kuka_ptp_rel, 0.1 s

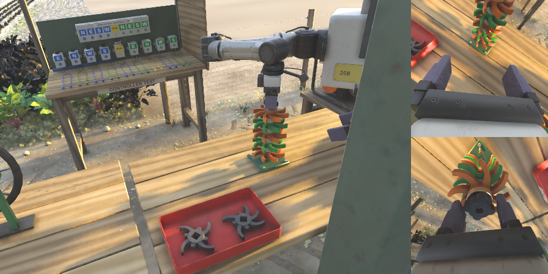R joints 91 64 -80 133 -82 98 -38, 376 -269 1055, 0 0 -100, 96 28 0, 57. L joints 85 34 -91 108 124 -38 133, 454 -37 1041, -17 -85 -50, -98 19 0, 94. Torso joints 312. Base. Camera 1286 -17 1491, -74 -43 -52, -46 88 -7

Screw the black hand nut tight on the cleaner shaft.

R: PTP_REL {A1 -0.71, A2 -0.08, A3 0.81, A4 -0.01, A5 -0.11, A6 0.33, A7 -11.94}
